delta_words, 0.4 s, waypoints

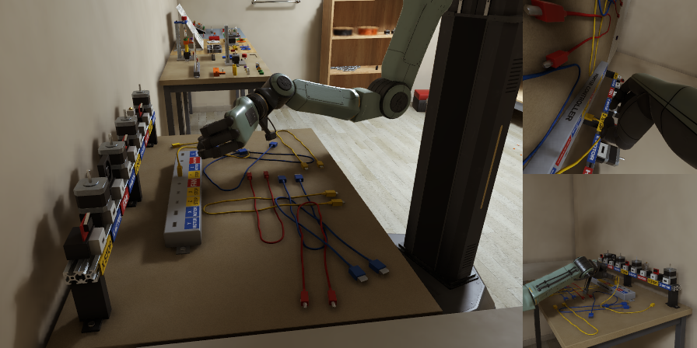R -147 346 843, -92 35 -19, 17 -8 -98, 8, tips 22 37 129, 24 75 131, 8 53 87, -13 49 78. Base. Camera 434, 0 43 90, 100 1 0

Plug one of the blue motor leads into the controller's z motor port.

R right 3 up 3 tipaway 0 close 1t501501500i500500500m500500502r500500500 B500500500
